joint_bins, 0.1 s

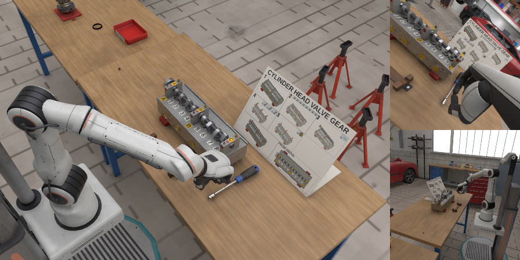R joints 52 -4 118 24 58 -93, 440 -295 107, -1 -1 -100, 100 6 -1, 0, tips 24 53 155, 26 77 157, 9 63 92, -14 60 82, -31 58 75. Torso joints 377. Base. Camera -43 -783 1178, 43 49 -76, 75 -66 0

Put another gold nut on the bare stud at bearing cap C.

125 132 120 124 139 118 0 128 128 128 128 128 128 128 128 128 128 128 128 128 128 128 128 128 128 128
